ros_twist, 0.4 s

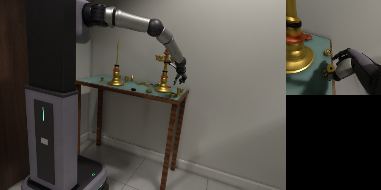R 499 -521 851, 18 34 -92, 87 -49 -1, 30, tips 12 10 104, 13 69 105, 5 36 62, -8 34 56. Base. Camera -823 -776 1089, 90 35 -25, 38 -92 10

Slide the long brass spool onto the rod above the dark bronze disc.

twist: {linear: {x: 0.004, y: -0.013, z: -0.039}, angular: {x: 0.00, y: 0.01, z: -0.01}}
gripper: {position: 0.031}
thumb: {thumb_x: 0.000, thumb_y: 0.000, thumb_z: 0.000}
index: {index_x: 0.000, index_y: 0.000, index_z: 0.000}
middle: {middle_x: 0.000, middle_y: 0.000, middle_z: 0.000}
ring: {ring_x: 0.000, ring_y: 0.000, ring_z: 0.000}
cmd_vel: {linear: {x: 0.000, y: 0.000}, angular: {z: 0.000}}
